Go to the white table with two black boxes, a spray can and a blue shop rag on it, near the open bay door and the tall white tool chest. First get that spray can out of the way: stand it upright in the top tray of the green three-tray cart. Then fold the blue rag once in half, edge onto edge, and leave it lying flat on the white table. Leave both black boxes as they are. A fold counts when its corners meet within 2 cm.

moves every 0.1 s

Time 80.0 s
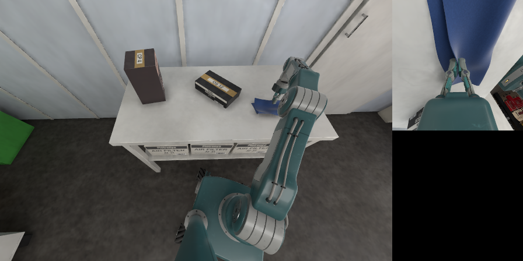C561 R609647381495596474512475404002

R502497495502495508500
R503496495502494511500
R503496494502493512500
R503496493502493511500
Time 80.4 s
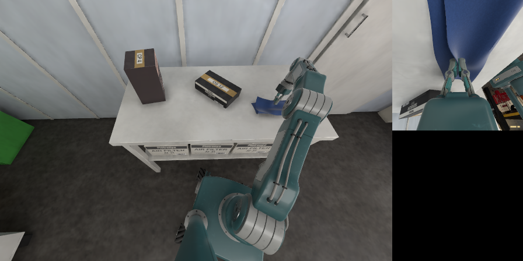C561 R610646379484596476523479405002

R502497495502495509500
R501498496501497506500
R500498497500498503500
R500498499
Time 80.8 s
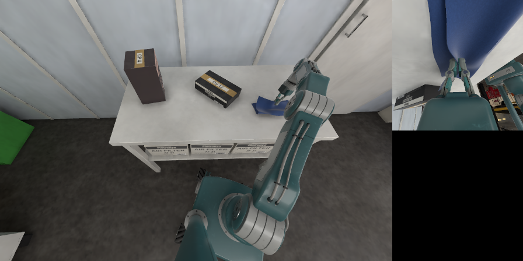C561 R611646378476594476530483406002

hold
hold
hold
hold
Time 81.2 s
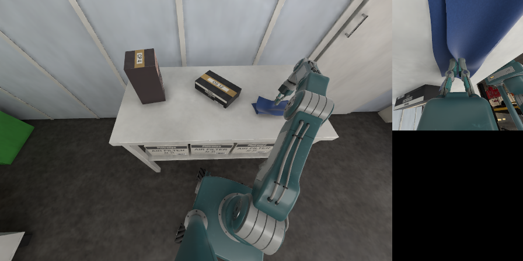C561 R611646378476594476530483406002

hold
hold
R498499500500501498500
R496499501499502496500
